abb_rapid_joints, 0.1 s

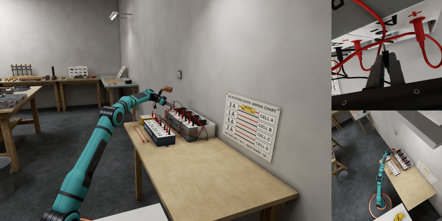R joints -37 44 48 -63 70 82, 1024 502 162, 77 -47 -44, 52 85 0, 11. Camera 77 -890 619, 51 81 -28, 85 -53 1
MoveAbsJ [-37.4,43.7,48.0,-63.1,70.1,82.3], vmax, fine, tool0;
g_MoveTo 10.6;

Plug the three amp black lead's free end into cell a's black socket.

MoveAbsJ [-37.5,43.8,48.2,-63.2,70.1,82.5], vmax, fine, tool0;
g_MoveTo 0.3;
